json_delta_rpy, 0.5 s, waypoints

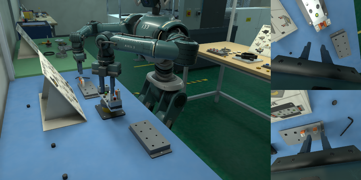R 440 -192 106, -1 -1 -100, 1 -100 1, 30. L 421 304 181, 0 -1 -100, -76 65 -1, 32. Base. Camera 660 1094 556, -38 -82 -42, -91 42 1

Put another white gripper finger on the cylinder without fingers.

{"right": {"position": {"x": -0.9, "y": 0.9, "z": -10.9}, "rotation": {"roll": 0.3, "pitch": 0.0, "yaw": 0.0}}, "left": {"position": {"x": 25.8, "y": 39.9, "z": -16.8}, "rotation": {"roll": 0.4, "pitch": -0.2, "yaw": 43.0}}, "base": {"forward": -0.2, "left": 0.1, "turn_left": 0.0}}
